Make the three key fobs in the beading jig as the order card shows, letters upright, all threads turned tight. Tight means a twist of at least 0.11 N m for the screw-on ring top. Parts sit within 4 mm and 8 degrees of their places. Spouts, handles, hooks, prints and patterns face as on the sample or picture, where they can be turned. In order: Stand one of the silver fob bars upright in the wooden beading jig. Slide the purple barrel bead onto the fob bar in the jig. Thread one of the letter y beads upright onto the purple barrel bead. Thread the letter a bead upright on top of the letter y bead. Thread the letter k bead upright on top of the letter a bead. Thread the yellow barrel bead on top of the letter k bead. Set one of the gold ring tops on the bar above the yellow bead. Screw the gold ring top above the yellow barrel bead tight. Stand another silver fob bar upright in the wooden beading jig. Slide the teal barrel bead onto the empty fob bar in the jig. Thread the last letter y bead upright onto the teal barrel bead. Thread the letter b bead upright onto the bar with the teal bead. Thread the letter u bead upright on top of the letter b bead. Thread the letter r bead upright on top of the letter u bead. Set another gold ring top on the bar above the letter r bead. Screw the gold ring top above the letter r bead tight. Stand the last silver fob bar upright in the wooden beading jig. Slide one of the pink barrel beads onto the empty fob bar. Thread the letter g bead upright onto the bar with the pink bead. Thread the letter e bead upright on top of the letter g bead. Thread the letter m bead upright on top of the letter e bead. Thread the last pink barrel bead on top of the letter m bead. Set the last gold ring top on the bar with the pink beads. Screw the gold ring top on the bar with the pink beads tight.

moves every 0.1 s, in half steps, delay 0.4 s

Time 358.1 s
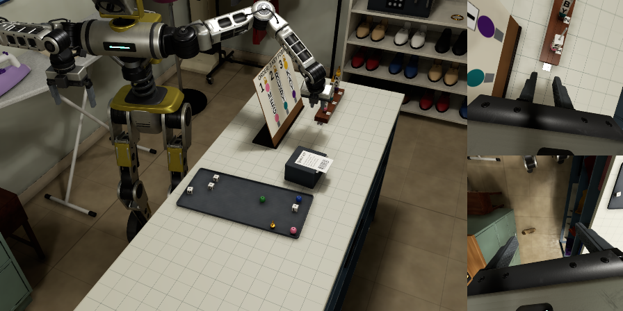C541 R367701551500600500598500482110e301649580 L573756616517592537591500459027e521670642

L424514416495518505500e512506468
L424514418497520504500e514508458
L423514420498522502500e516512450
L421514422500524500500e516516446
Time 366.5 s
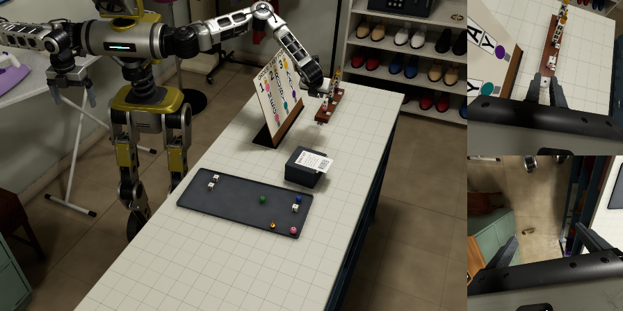C541 R367701551500600500598500482110e301649580 L577745625525579556592500460018e520672644

hold
hold
L505500515
L511502529
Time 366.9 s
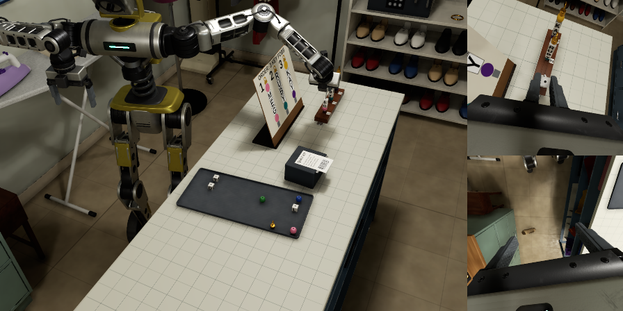C541 R367701551500600500598500482110e301649580 L585744634523577560593500464018e521673642

L508506524
L502510509
L500516500
L500524498
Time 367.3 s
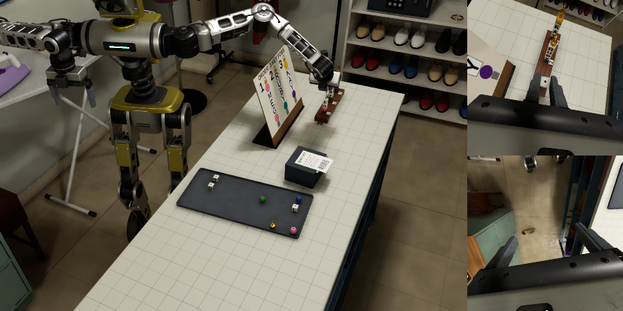C541 R367701551500600500598500482110e301649580 L585744636523577560593500464018e520673643

L500538500
L500546498
L500538498
L500524500e503518496
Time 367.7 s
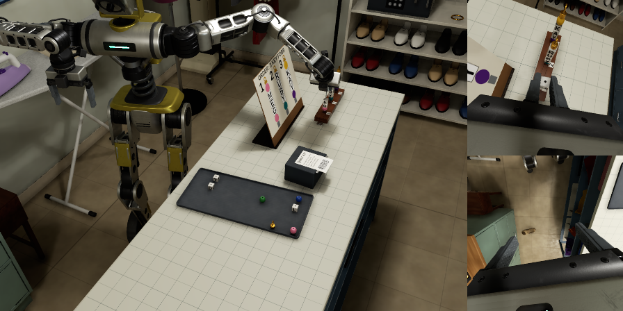C541 R367701551500600500598500482110e301649580 L586747638523577560593500464018e520673643

hold
L500502502
L500500500
hold
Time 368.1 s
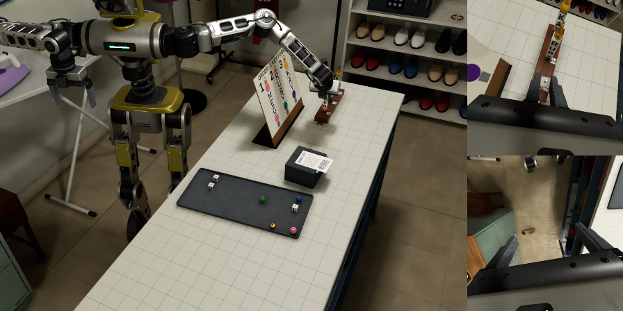C541 R367701551500600500598500482110e301649580 L586756638523577560593500464018e522677640

L500500498500500500513
hold
L500500500
hold
L498498498
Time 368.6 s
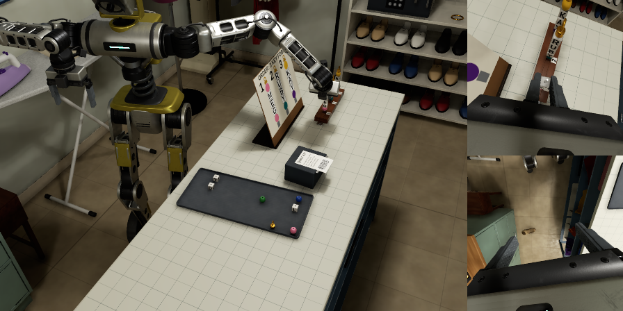C541 R367701551500600500598500482110e301649580 L586756638523577560593500464018e522678641

L494490487
L489480471
L480468445500506500500
L473458419500516500500
L471458407500526500500e501482494
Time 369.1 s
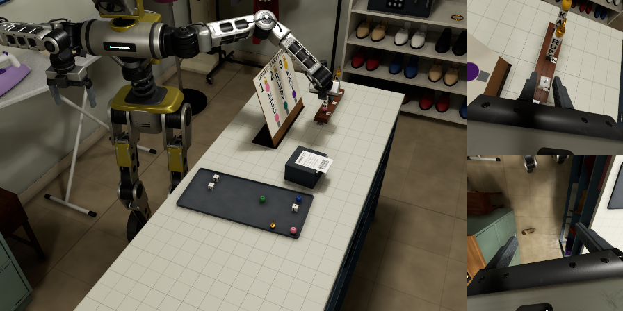C541 R367701551500600500598500482110e301649580 L586756638523577560593500464031e522678641

L472464401498534502493e501492496
L473470397497538504500
L473474395498538502500
L474476391498538502500
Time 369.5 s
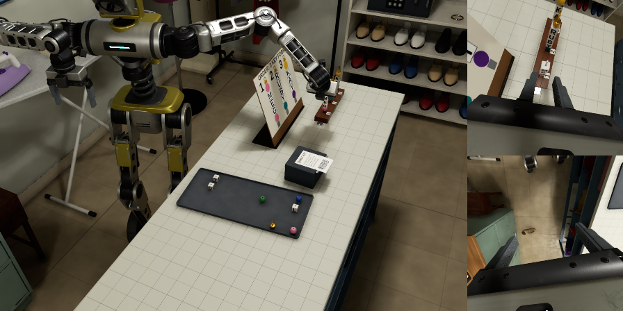C541 R367701551500600500598500482110e301649580 L582750626527577558591500459031e522674639

L476478390497538504500e510504467
L476484390497538504500e511512463
L476488390497538504500
L476492390497538504500
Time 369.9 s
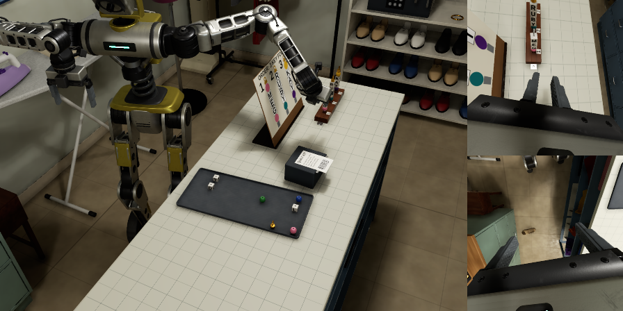C541 R367701551500600500598500482110e301649580 L576743604540578548577500436024e523672637

L476494390497538504500
L476500392497538506500
L477504394497538506500
L477508396499538504500
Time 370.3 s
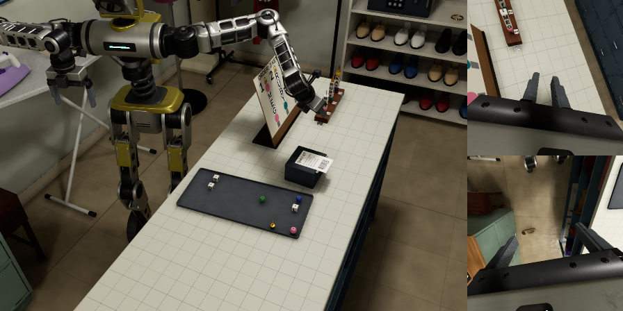C541 R367701551500600500598500482110e301649580 L571739580550580533555500416024e525673628

L477512398499538504500
L478518400499538504500
L477520404499538504500
L477522408499538504500
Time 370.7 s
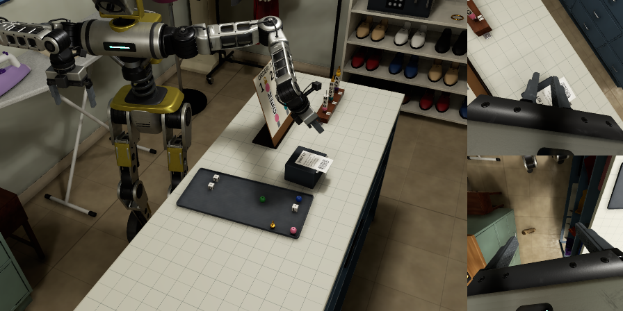C541 R367701551500600500598500482110e301649580 L566738556554582516529500404024e527675616

L476524412499538504500
L477528416499538504500
L476530420499538504500
L476532424499540504500
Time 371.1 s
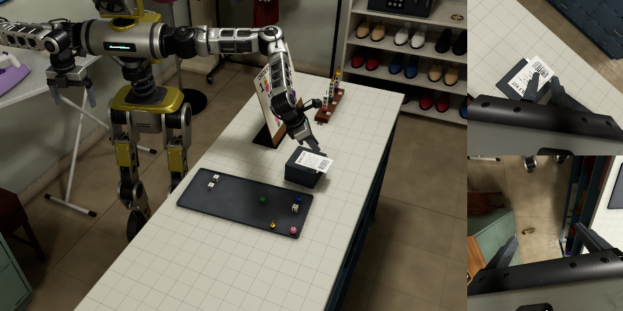C541 R367701551500600500598500482110e301649580 L561742534554584501501501400024e526678604

L475534426500540502500
L475534430502538502500
L474536432502538502500e482512456
L473536436500538502500
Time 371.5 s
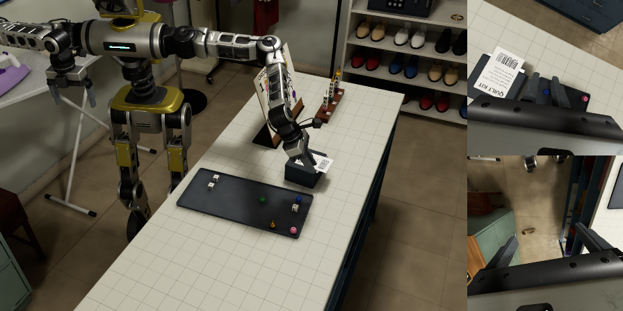C541 R367701551500600500598500482110e301649580 L556748516549586486472500404024e524682593

L473534438500538502500
L472538444502538502500
L474538444502538502500
L473538448502538500500
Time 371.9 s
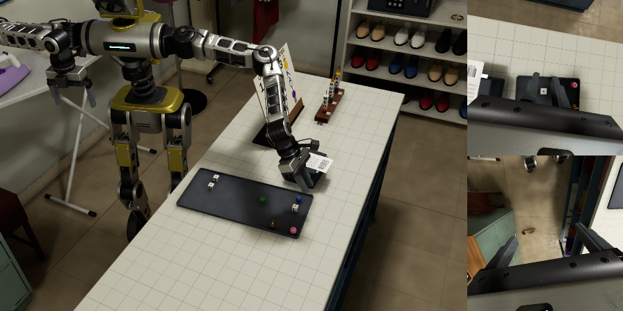C541 R367701551500600500598500482110e301649580 L550756500542587474446500416024e521685583

L474536454500536500500
L480528466500528500500
L488518477500518500500
L492508488500510500500
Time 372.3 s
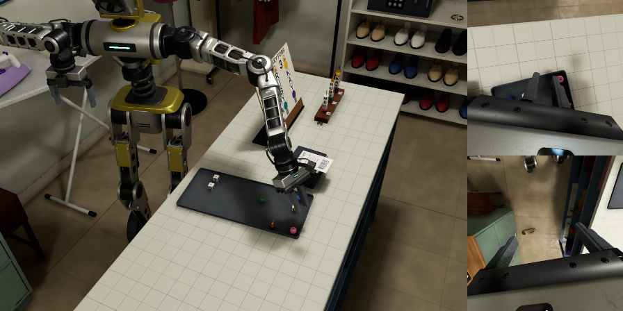C541 R367701551500600500598500482110e301649580 L544764487531588464424500435024e515690574

hold
hold
hold
L496514497
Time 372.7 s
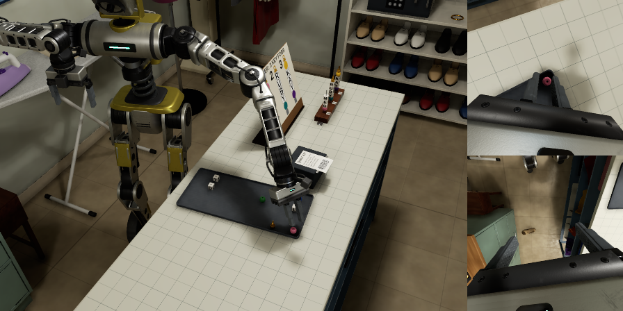C541 R367701551500600500598500482110e301649580 L540770479522588458412500452024e509695567

L493530495
L493536497
L496532499
L500518500
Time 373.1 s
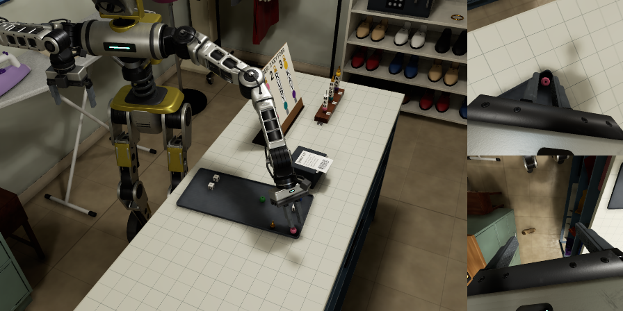C541 R367701551500600500598500482110e301649580 L540770479522588458411500453024e509696567

hold
hold
L500500500500500500489
hold
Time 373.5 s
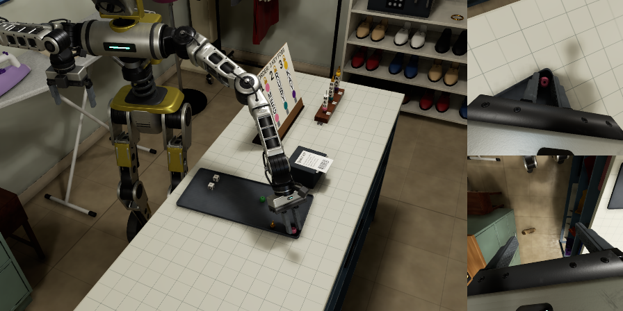C541 R367701551500600500598500482110e301649580 L538778479522588458411500454024e505700564

hold
hold
hold
hold
L500482500
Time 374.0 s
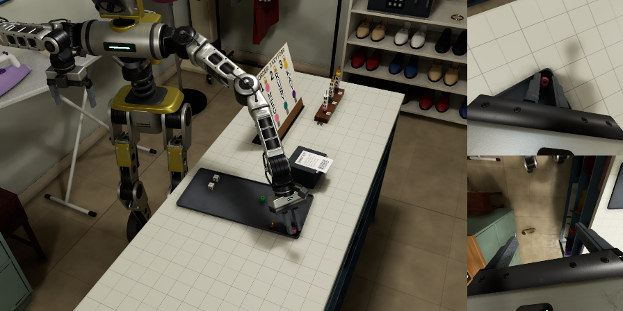C541 R367701551500600500598500482110e301649580 L539778478522588458411500453019e505700564

L502464502
L518454514502496502500
L536454525504492503500
L561462544506490503500
L578474562507486505500
L586482571509482506500
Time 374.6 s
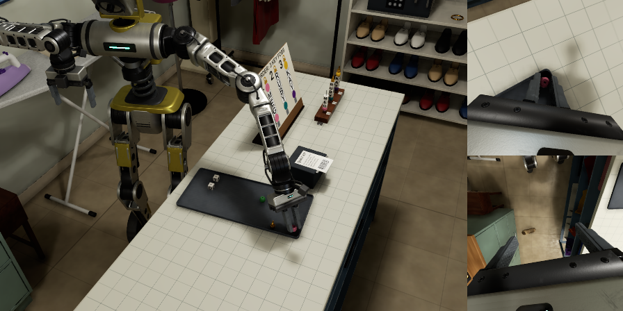C541 R367701551500600500598500482110e301649580 L539774479522588458411500453019e507698565

L584484575509480506500
L579486578507478505500
L576488584507478505500
L573488587507476505500
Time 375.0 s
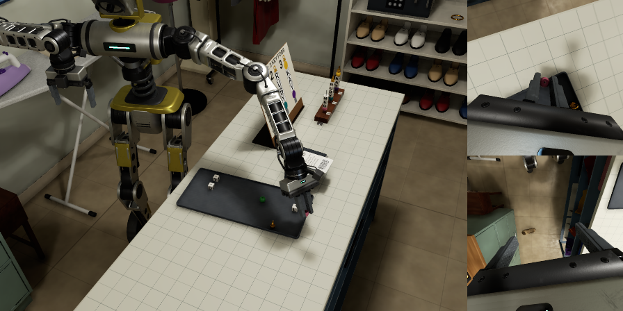C541 R367701551500600500598500482110e301649580 L551766488523590463415500447019e513693571

L571488589505474505500
L566490592505474505500
L561490595505474505500
L557490598505472505500
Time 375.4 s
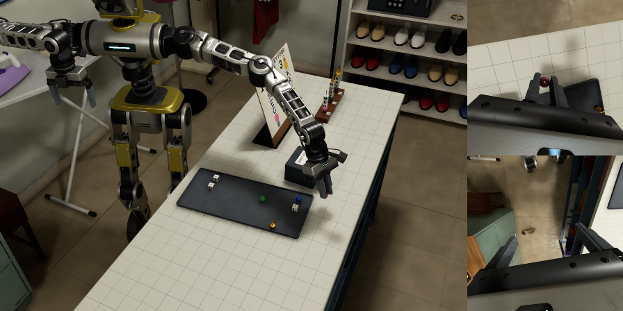C541 R367701551500600500598500482110e301649580 L568763505524593472425500434019e518691578

L552490599504470503500
L548490603504468503500
L543490604502468502500
L537490607502468502500
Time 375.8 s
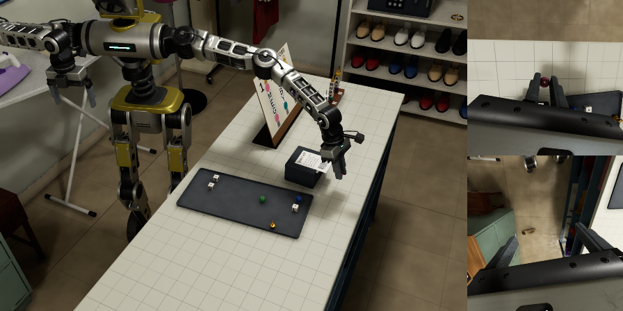C541 R367701551500600500598500482110e301649580 L583760525525595481439499421019e522688586

L532490610502466502500
L526490609500464502500
L520490610500464500500e504464556
L513488612500464498500e501460559
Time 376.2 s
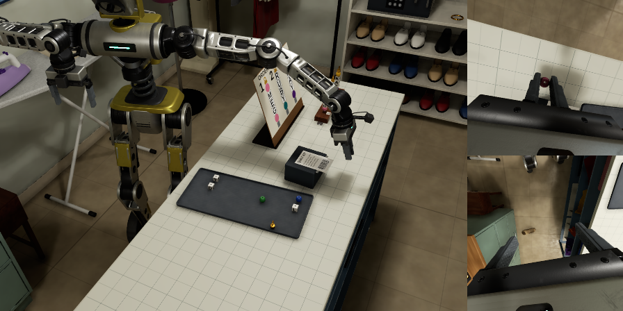C541 R367701551500600500598500482110e301649580 L593758547526596488460500409019e525683596

L505488613500464498500
L499484614501464496500
L491484612501464494500
L485482611501464492500
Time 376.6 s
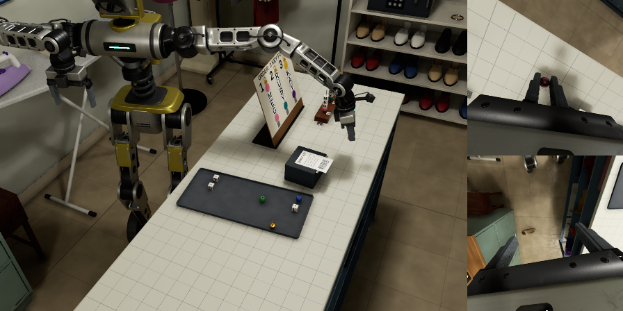C541 R367701551500600500598500482110e301649580 L599756571528596496485500401019e527674607

L478480608502462490500
L470478606504464489500e476440530
L462478605506464489500
L457478600506466489500
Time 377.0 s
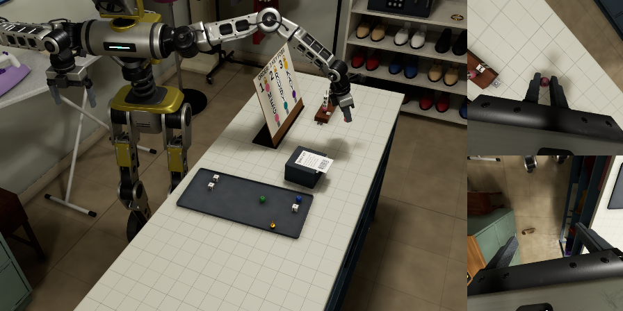C541 R367701551500600500598500482110e301649580 L599753596531595503512500401019e525664619

L454476591506468489500
L463482568506476491500
L475488544505484495500
L488494522502492498500
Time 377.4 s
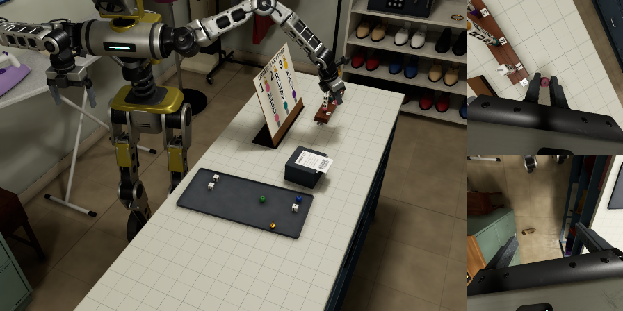C541 R367701551500600500598500482110e301649580 L592748619536592515539500408019e520650625

hold
hold
hold
L500502498
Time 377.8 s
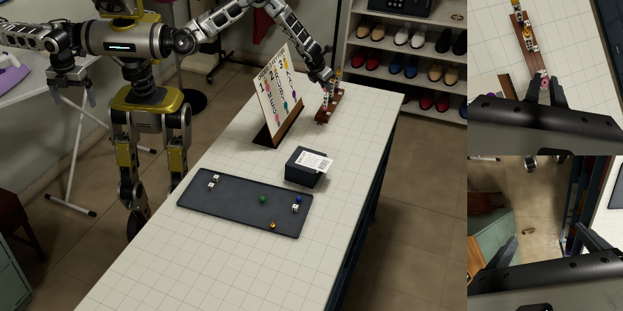C541 R367701551500600500598500482110e301649580 L584744634539589526555500417019e516641621

hold
hold
L500502500
hold
hold
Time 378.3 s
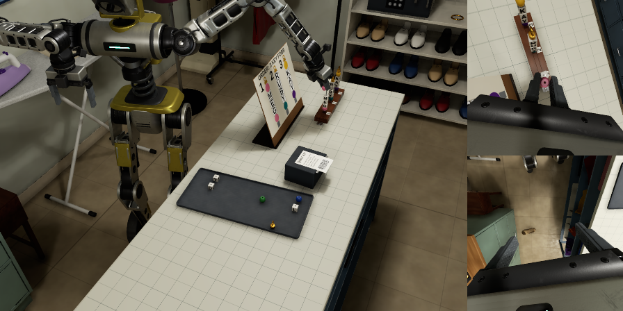C541 R367701551500600500598500482110e301649580 L584744635539589526556500417019e515641621

hold
L511500506
L522502514
L516506511
L506508503500500498500
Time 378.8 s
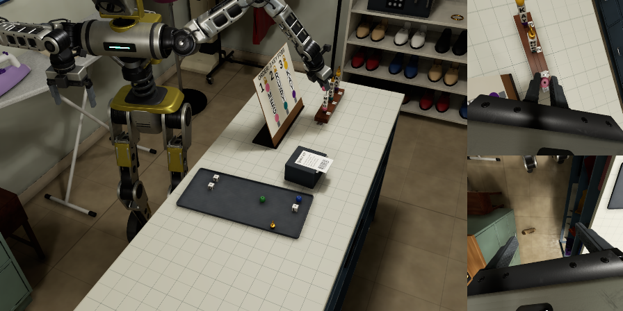C541 R367701551500600500598500482110e301649580 L584744635539588526556500417019e516641621

L500518500
L500528500
L502530500
L500524500
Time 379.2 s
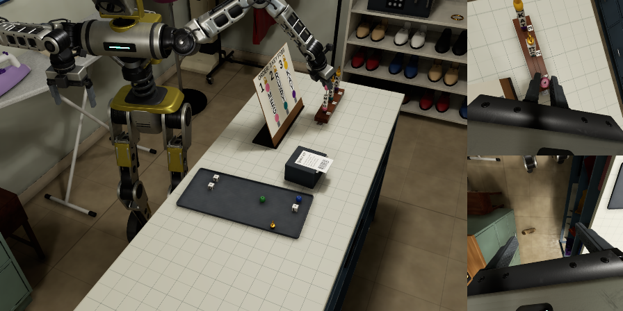C541 R367701551500600500598500482110e301649580 L587745637538589526556500417019e517643624

L500512500
hold
hold
hold
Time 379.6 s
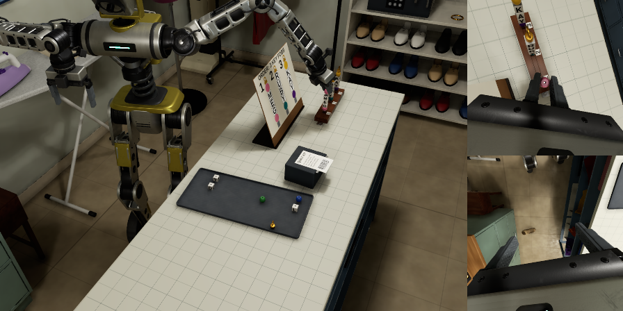C541 R367701551500600500598500482110e301649580 L587750637539588526556500417019e519647621

hold
hold
L500498502
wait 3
L500500498500500500511
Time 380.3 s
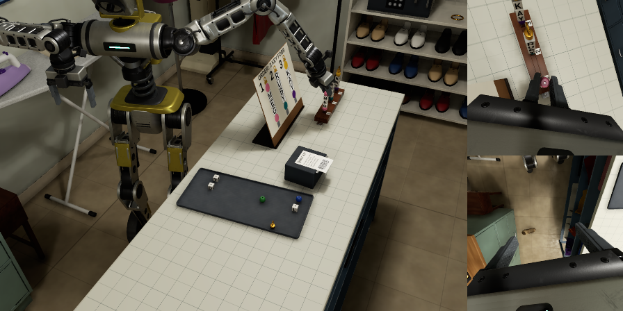C541 R367701551500600500598500482110e301649580 L587752637539588526556500417019e519648620

hold
L500500500
hold
L493496497
L482486488
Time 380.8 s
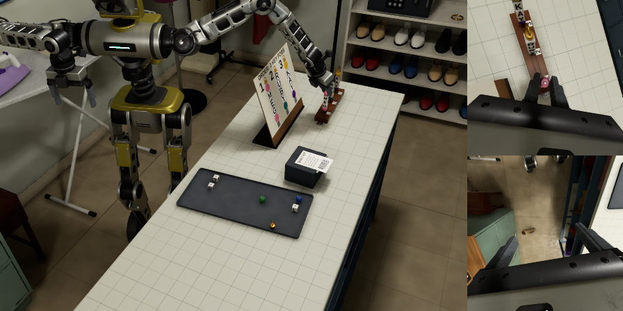C541 R367701551500600500598500482110e301649580 L587751637539588526556500417030e519647621

L474478475500502500500
L471472460500508502500e480462486
L482478446499516504500e484472499
L504490434497526504500
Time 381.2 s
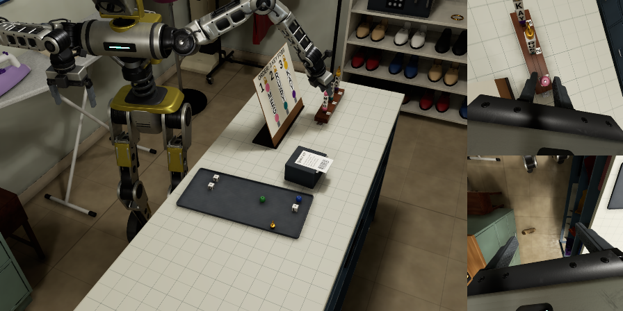C541 R367701551500600500598500482110e301649580 L586751637539588526556500417030e519647620

L518502426497534506494
L523504423497538506500
L521502421497538506500
L518500418499536508500
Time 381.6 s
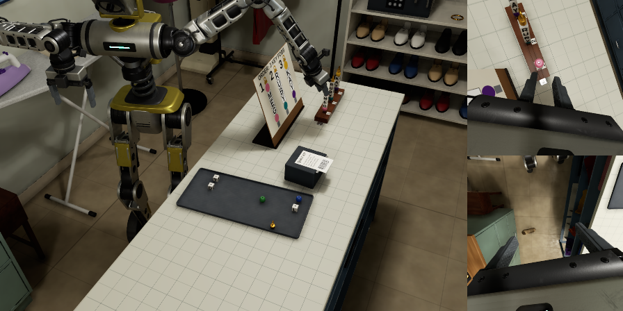C541 R367701551500600500598500482110e301649580 L581746627540589522548500413030e515640617

L516502416499536508500
L514500415499538506500
L510500414499538506500
L509498412499536506500
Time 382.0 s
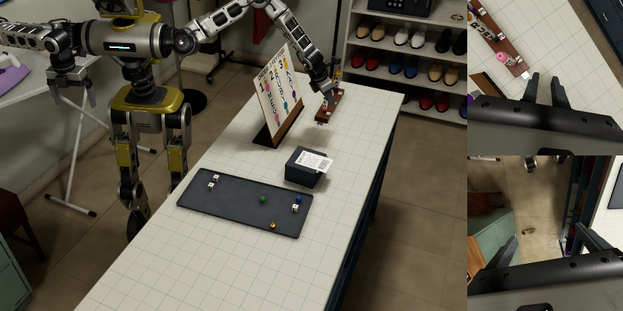C541 R367701551500600500598500482110e301649580 L586746610541591509523500403024e517643621

L505498409500536508500e517542495
L503498411500538508500
L499498410501538506500
L495498409503536505500
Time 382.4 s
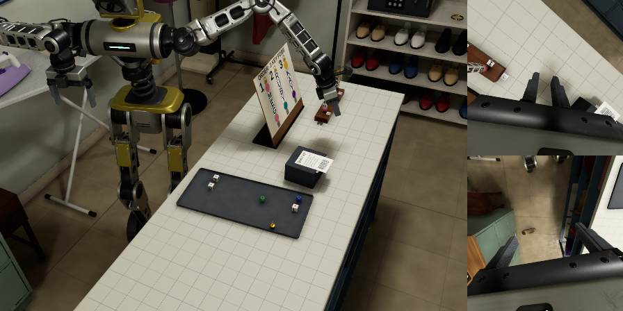C541 R367701551500600500598500482110e301649580 L589746591537593498495500400024e520649622

L491498409503536505500
L487498410503536507500
L483500409503538507500
L479500408503538505500
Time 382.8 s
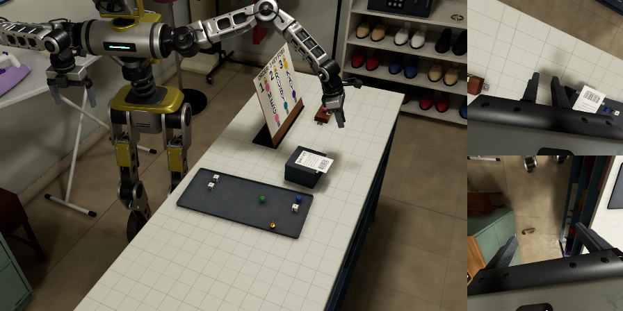C541 R367701551500600500598500482110e301649580 L589746572530595490467500405024e524658619

L474502410503536505500
L472502413503536505500
L465504414502538502500
L461506415502538502500
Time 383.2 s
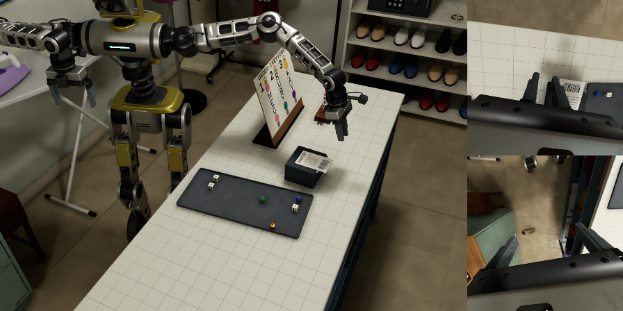C541 R367701551500600500598500482110e301649580 L586745552521597485442500418024e526667610

L457508417502536500500
L452512420502536500500
L445512423502538500500
L441516426502538500500
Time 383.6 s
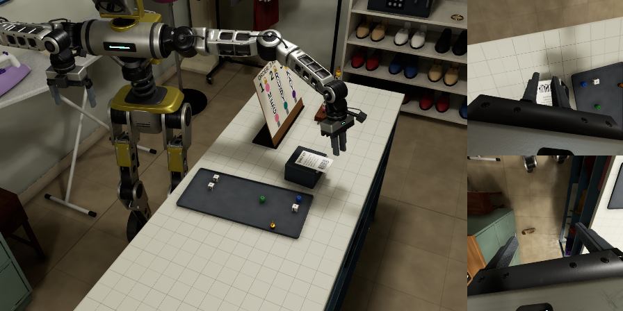C541 R367701551500600500598500482110e301649580 L579746533514597482422500438024e526678598

L438520429500538500500
L433524434500536500500
L428526440498536500500
L423530443498538500500
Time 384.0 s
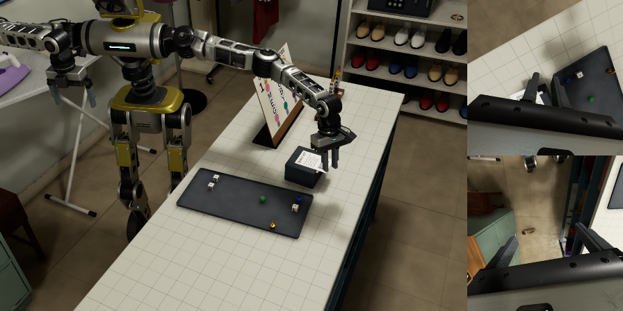C541 R367701551500600500598500482110e301649580 L568748516508598481408500462024e521688585

L420534448498538500500
L415538453496536501500
L414542461496536501500
L413544467494536501500
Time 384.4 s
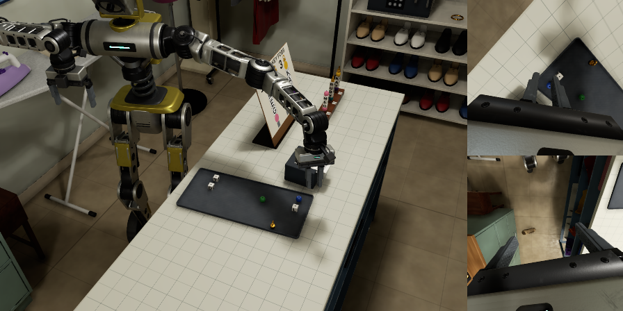C541 R367701551500600500598500482110e301649580 L553754501502598479401500489024e516692575

L426538474494530501500e493512495
L446528484496522501500
L469514490498512502500
hold
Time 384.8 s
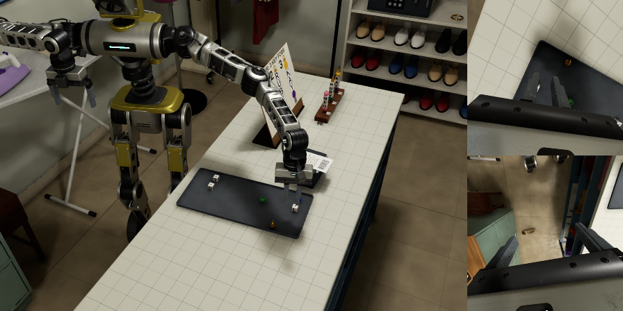C541 R367701551500600500598500482110e301649580 L535762492496597477401500517024e512697571

hold
hold
L500500500
hold
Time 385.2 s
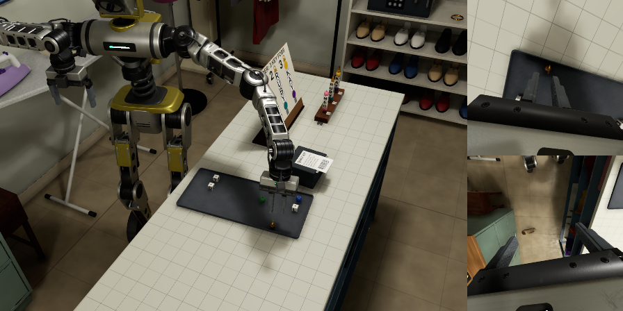C541 R367701551500600500598500482110e301649580 L524767489492597475405500531024e510699570

L495508493500498500500
L490518488500494500500
L488528486500492500500
L490536486500494500500
L492534490500496500500
L497526495
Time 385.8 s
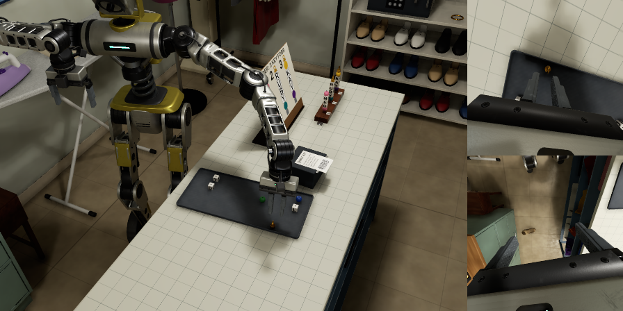C541 R367701551500600500598500482110e301649580 L524768488492597475405500530024e510700570

L500514500
hold
hold
hold
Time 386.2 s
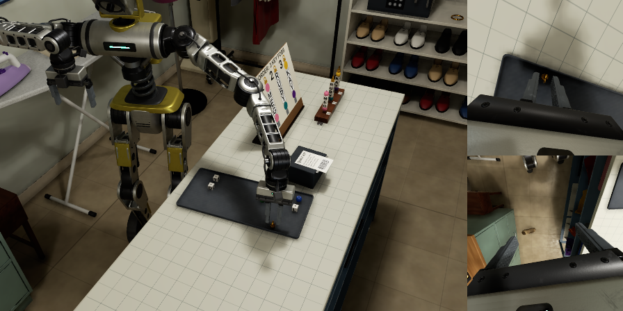C541 R367701551500600500598500482110e301649580 L522775485493597475403500526024e505703566

L500500500500500500476
hold
hold
hold
hold
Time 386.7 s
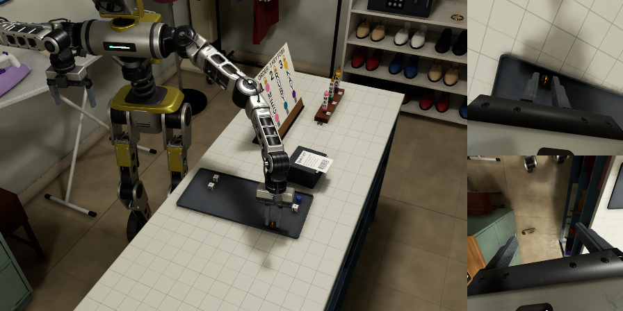C541 R367701551500600500598500482110e301649580 L522777485493597475403500525024e504704565

hold
L500482500
L504464501500498500500
L519448508502492500500
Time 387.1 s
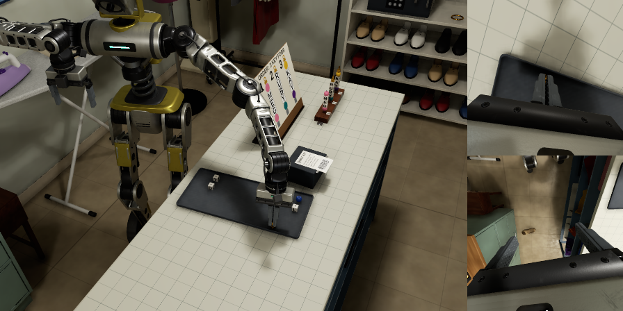C541 R367701551500600500598500482110e301649580 L522777485493597475403500525003e504704565

L536444515502482500500
L555450523504472499500
L568462529504466499500
L573470534504464499500
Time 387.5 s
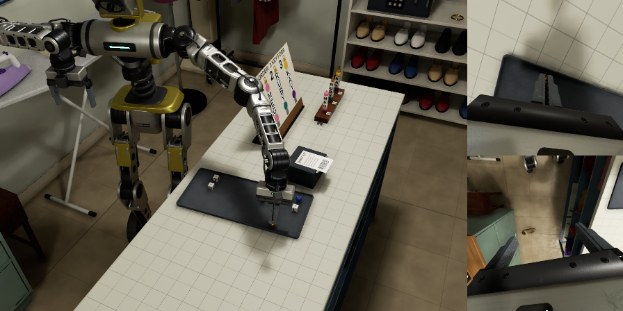C541 R367701551500600500598500482110e301649580 L522773485493597475403500525003e506702566

L572470538504462501500
L567472541504462501500
L565474543504462501500
L562478546504462501500
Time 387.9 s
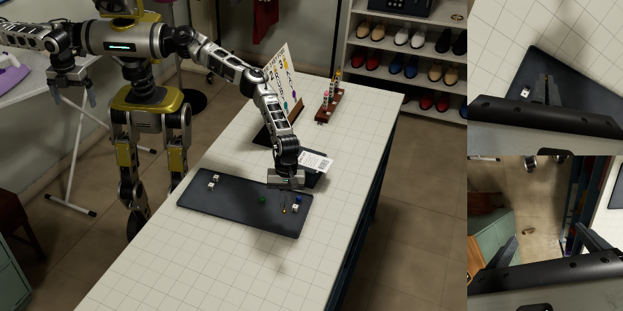C541 R367701551500600500598500482110e301649580 L533762490498597477400500506003e511697570

L562478550504462501500
L557480554504462501500
L555482555504462501500
L550484556502464500500
